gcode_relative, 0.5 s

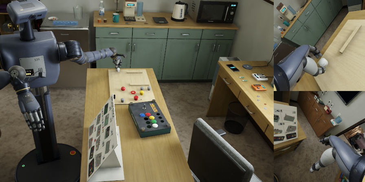R 500 -34 352, 0 0 -100, 97 26 0, 96, tips 15 -12 123, 21 106 124, 4 106 125, -13 107 122, -28 104 102. L -378 695 49, 0 0 -100, 76 -65 0, 41, tips 15 -18 124, 23 -74 125, 7 -74 125, -10 -40 66, -22 -39 59. Base. Camera 1470 -32 1130, -74 38 -55, 41 91 7

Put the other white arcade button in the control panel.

T2 G91 G1 X-0.4 Y0.0 Z-8.3 A0.0 B0.0 C0.0 S26.8
T2 M100 (thumb) 0.1 -3.0 0.0
T2 M100 (index) 0.0 5.6 0.6
T2 M100 (middle) 0.0 6.3 0.2
